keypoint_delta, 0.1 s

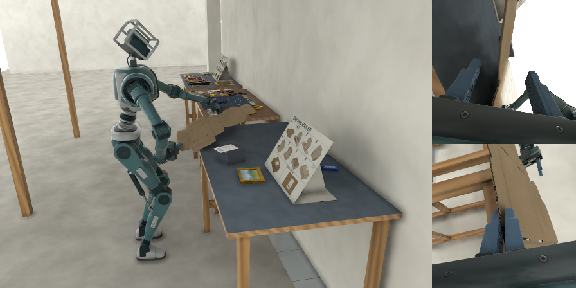R -243 774 2098, 51 -3 86, -1 -100 -3, 5. L 18 640 2433, 30 8 -95, -43 -88 -21, 62. Base. Camera 1567, -1 34 94, 100 2 0

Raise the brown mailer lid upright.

R500501499500504500502514501 L520512464493475508491466487 B500500500
